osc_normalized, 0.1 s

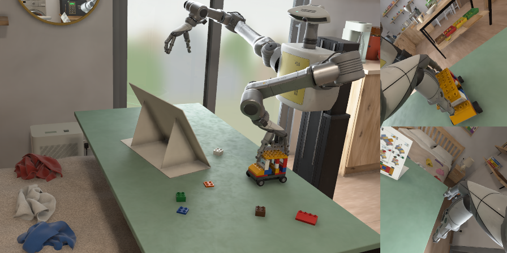R 510 -444 330, 0 0 -100, 100 0 0, 104, tips 9 -10 133, 25 112 135, 6 113 135, -11 113 131. L 454 425 103, 0 0 -100, 100 -2 0, 72, tips 9 9 133, 16 -111 135, 7 -47 80, -11 -43 71. Base. Camera 1351 1678 749, -38 -86 -34, -92 38 6

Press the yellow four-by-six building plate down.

[0.000, 0.000, 0.000, 0.000, 0.000, 0.000, -1.00, 0.000, 0.000, 0.000, 0.000, 0.000, 0.000, 0.000, 0.000, 0.000, 0.000, 0.000, 0.000, 0.000, 0.000, 0.038, 0.000, 0.000, 0.000, -0.39, 0.000, 0.000, 0.000, 0.000, 0.000, 0.000, 0.000, 0.000, 0.000, 0.000, 0.000, 0.000, 0.000, 0.000, 0.000]
